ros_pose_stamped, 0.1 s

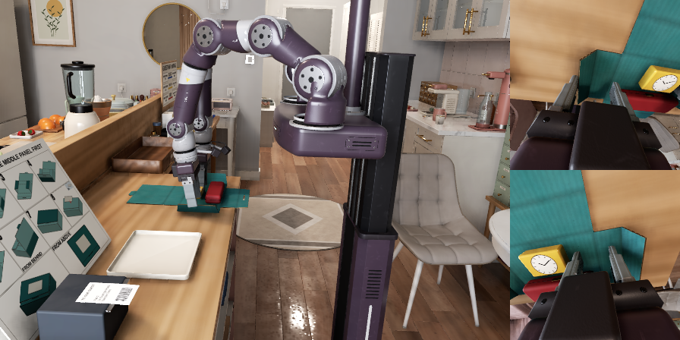R 382 -232 15, 0 0 -100, -3 -100 0, 50. L 380 -14 43, -17 -3 -99, -3 -100 4, 61. Base. Camera 216 1204 498, -1 -96 -28, -100 0 4
right_pose: {position: {x: 0.3824, y: -0.2320, z: 0.0147}, orientation: {x: 1.000, y: -0.017, z: -0.001, w: 0.000}}
right_gripper: {position: 0.0503}
left_pose: {position: {x: 0.3799, y: -0.0143, z: 0.0430}, orientation: {x: 0.996, y: -0.019, z: -0.085, w: 0.018}}
left_gripper: {position: 0.0612}
base: {forward: 0.0000, left: 0.0000, turn_left: 0.000}

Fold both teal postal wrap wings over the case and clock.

right_pose: {position: {x: 0.3824, y: -0.2312, z: 0.0063}, orientation: {x: 1.000, y: -0.017, z: -0.005, w: 0.000}}
left_pose: {position: {x: 0.3807, y: -0.0316, z: 0.0504}, orientation: {x: 0.996, y: -0.020, z: -0.082, w: 0.026}}
left_gripper: {position: 0.0602}
base: {forward: 0.0000, left: 0.0001, turn_left: 0.000}
